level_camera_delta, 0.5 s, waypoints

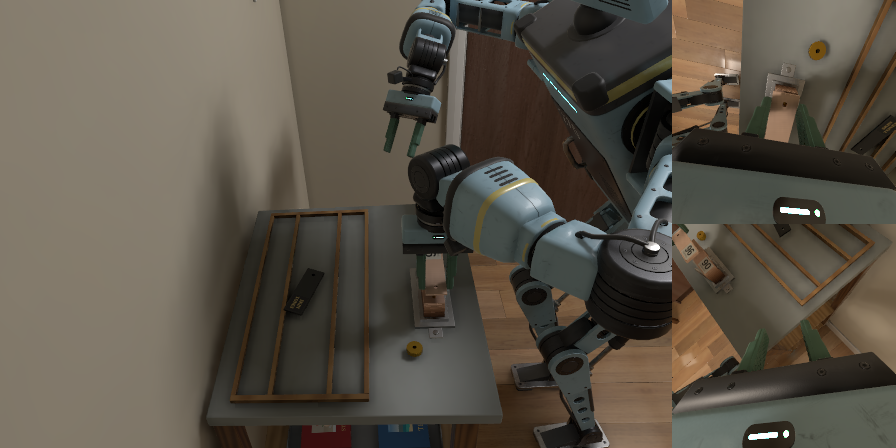R 86 626 1035, -34 75 -57, -85 2 53, 46. L 112 665 664, -1 100 -9, -100 0 7, 35. Base. Camera 754, -5 62 78, 100 9 0

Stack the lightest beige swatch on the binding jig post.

R500500500 L499506503498500502490
